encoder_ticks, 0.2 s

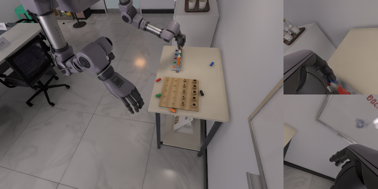R joints -11 4 136 2 -88 2, 380 -280 357, 0 0 -100, 100 0 0, 96, tips 15 -12 123, 26 105 124, 5 106 125, -16 106 122, -40 102 103. L joints -10 15 83 -23 -69 91, 346 475 131, 1 -2 -100, -18 -98 1, 20, tips 15 -29 124, 22 -64 125, 5 -64 125, -11 -40 66, -27 -37 60. Torso joints 668. Base. Camera 658 -564 849, -38 51 -77, 87 49 -10
1921,2088,3599,2072,1045,2076,96,15,-12,123,26,105,124,5,106,125,-16,106,122,-40,102,103,1939,2217,2989,1789,1263,3078,20,15,-29,124,22,-64,125,5,-64,125,-11,-40,66,-27,-37,60,668,0,0,2048

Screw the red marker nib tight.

1922,2088,3599,2073,1044,2077,96,15,-12,123,26,105,124,5,106,125,-16,106,122,-40,102,103,2055,2187,2882,1790,1057,3327,20,15,-29,124,22,-64,125,5,-64,125,-11,-40,66,-27,-37,59,668,0,0,2048
